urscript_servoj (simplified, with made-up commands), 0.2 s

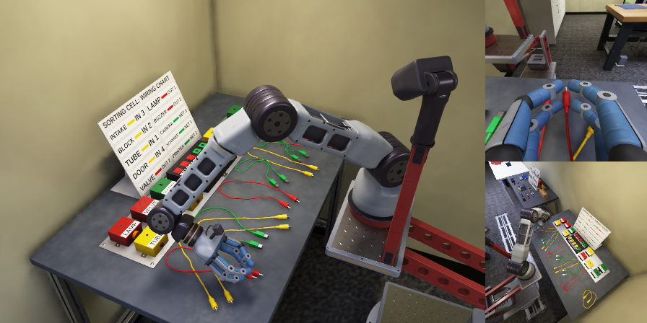R joints -42 53 84 32 96 -66, 567 414 69, -87 -7 -50, -8 100 0, 5, tips 18 -10 147, 18 10 147, -18 13 147, -18 -13 147. Torso joints 345. Base. Camera 270 1027 930, 35 -72 -60, -91 -42 -2
servoj([-0.7319, 0.9320, 1.4735, 0.5550, 1.6677, -1.1503])
rq_move(245)
set_thumb([0.018, -0.010, 0.147])
set_index([0.018, 0.010, 0.147])
set_middle([-0.018, 0.013, 0.147])
set_ring([-0.018, -0.013, 0.147])
set_torso([0.345])
set_base([0.000, 0.000, 0.0000])

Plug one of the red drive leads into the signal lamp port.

servoj([-0.7229, 0.8850, 1.4519, 0.5035, 1.6434, -1.1467])
rq_move(246)
set_thumb([0.018, -0.011, 0.147])
set_middle([-0.018, 0.001, 0.143])
set_ring([-0.018, -0.001, 0.143])
set_base([0.000, 0.000, -0.0001])
